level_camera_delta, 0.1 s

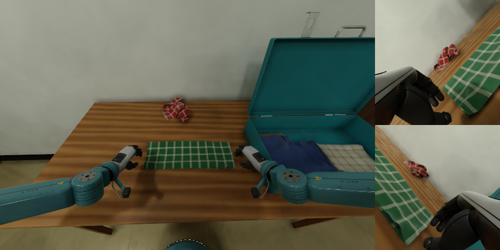R 229 514 296, -9 92 37, -24 -38 89, 23, tips 15 28 124, 21 66 125, 4 65 125. L -217 513 294, 7 92 38, -19 38 -90, 23, tips 15 -28 124, 21 -66 125, 4 -65 125. Base. Head 0 46. Camera 560, 0 72 70, 100 0 0

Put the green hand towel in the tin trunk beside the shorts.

R501482497492493498500t500499500i500500500m500500500 L497482498492507502499t500500500i500500500m500500500 B500500500 E500500
